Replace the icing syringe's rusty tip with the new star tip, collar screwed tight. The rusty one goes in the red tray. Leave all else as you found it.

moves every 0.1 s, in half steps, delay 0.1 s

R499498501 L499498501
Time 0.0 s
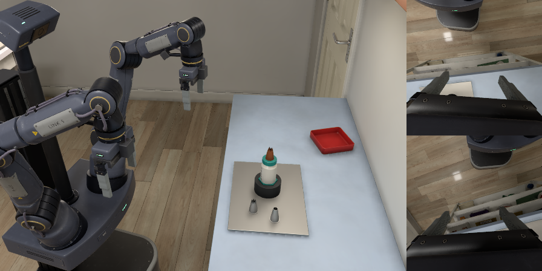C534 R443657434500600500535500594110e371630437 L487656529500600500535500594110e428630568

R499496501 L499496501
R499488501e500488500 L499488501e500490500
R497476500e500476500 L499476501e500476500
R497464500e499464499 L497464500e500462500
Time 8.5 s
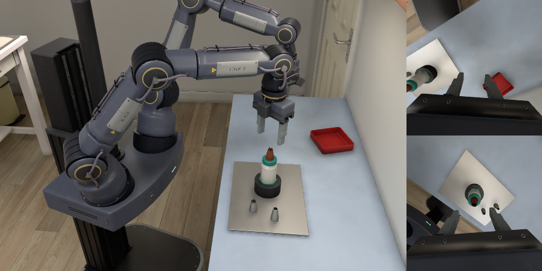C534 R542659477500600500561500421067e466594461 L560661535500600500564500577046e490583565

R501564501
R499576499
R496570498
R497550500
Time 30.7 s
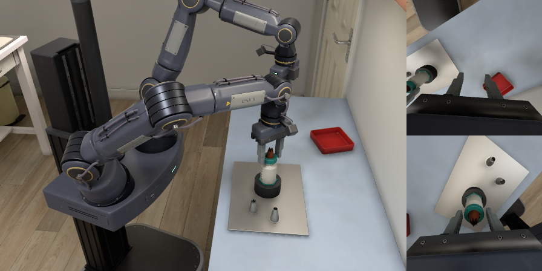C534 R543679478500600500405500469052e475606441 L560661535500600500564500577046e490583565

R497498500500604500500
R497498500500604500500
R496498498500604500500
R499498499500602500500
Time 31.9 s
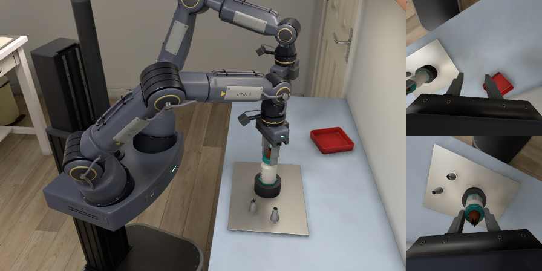C534 R543678478500600500467500594041e472601449 L560661535500600500564500577046e490583565

hold
R497500497500500500490
hold
hold
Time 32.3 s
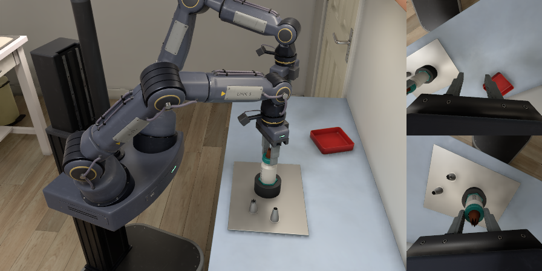C534 R543678478500600500467500594041e472601448 L560661535500600500564500577046e490583565

R497500500
R497500500499494499500
R497500500499470499500
R497500500500442500500
R499500499500416500500
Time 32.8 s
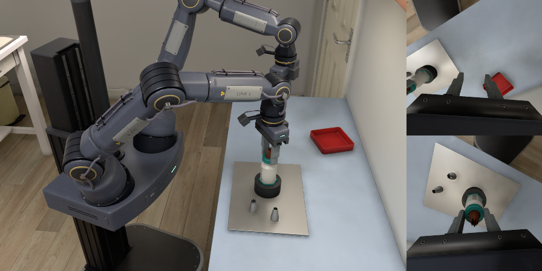C534 R542678478500600500454500589041e472601447 L560661535500600500564500577046e490583565

R499500499500404500500
R496500498500396500500
R496498498500394500500
R497498500500394500500
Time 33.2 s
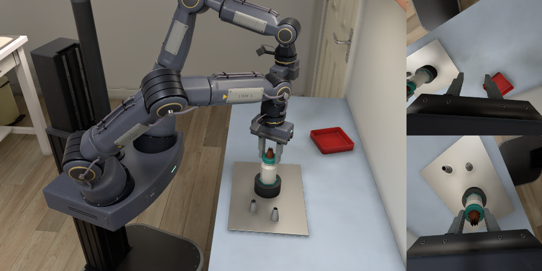C534 R542678478500600500408500540041e473604443 L560661535500600500564500577046e490583565

R497498500500396500500
R497498500500396500500
R497498500500396497500
R499498499500394497500e510522478
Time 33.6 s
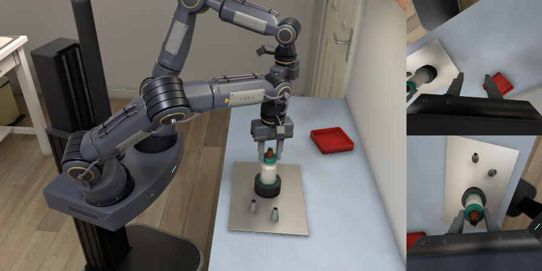C534 R542678478500600500406500466041e475607440 L560661535500600500564500577046e490583565

R499498499500396500500
R497498500500396500500
R497498500500398500500
R496496498500396500500
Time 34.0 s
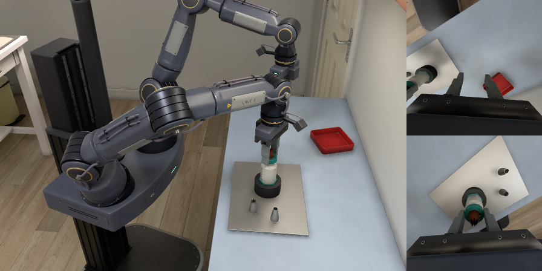C534 R542678478500600500454500411041e476611436 L560661535500600500564500577046e490583566

R497496500500398500500
R497494500499408499500
R499494499500424500500
R499496499500454500500
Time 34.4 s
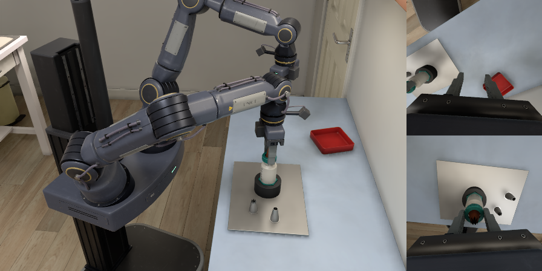C534 R542677478500600500520500402041e477613434 L560661535500600500564500577046e490583566

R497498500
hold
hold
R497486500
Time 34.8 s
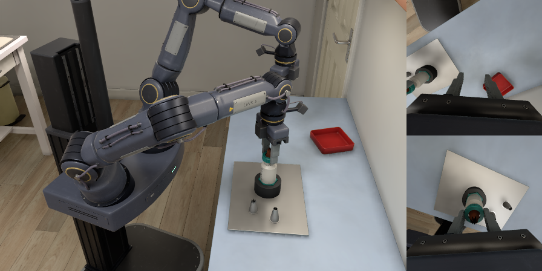C534 R542677478500600500533500406041e477613434 L560661535500600500564500577046e490583566

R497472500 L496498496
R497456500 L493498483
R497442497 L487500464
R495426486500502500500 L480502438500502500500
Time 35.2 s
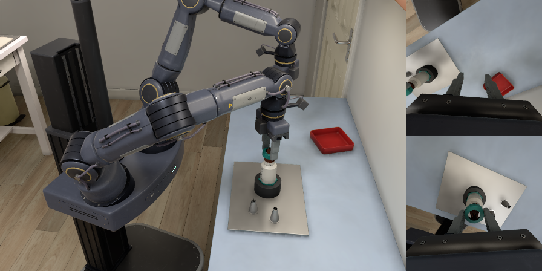C534 R542671478500600500533500406041e476611435 L559661533500600500564500577046e490583565

R489422470500506500500e483482493 L474502419
R481446439500516500500 L469502405
R474478411500524500500 L468502398
R472498396500526500500 L468502398
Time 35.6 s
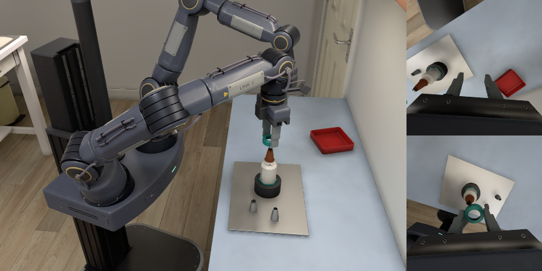C534 R541659471500600500528500404041e472608433 L555661519500600500565500576046e491583560

R471502395500528500500 L468502398
R469502396500528500500 L466502399
R471502395500528500500 L468502400
R471502398500526500500 L471502408
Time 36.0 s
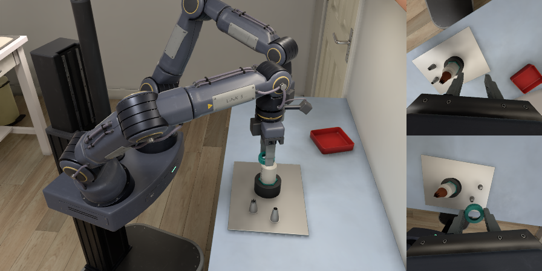C534 R534659447500600500506500400041e459604419 L548662495500600501565500576046e494585548

R472502396500526500500 L474504416
R471500395500526500500 L478502434
R471500398500526500500 L486500457
R471500398499528501500e466506468 L493500480
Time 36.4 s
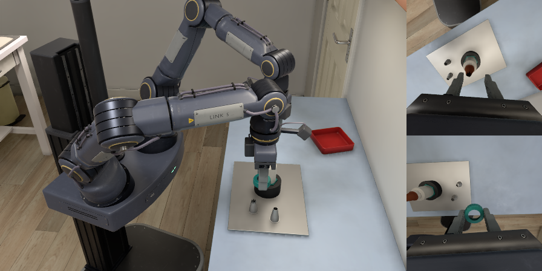C534 R528659425500600501487501401041e449602412 L543663479500600500565500576046e496587539

R473502401499528501500
R473502406500524500500
R474502413500522500500 L498498504
R480500432499518499500
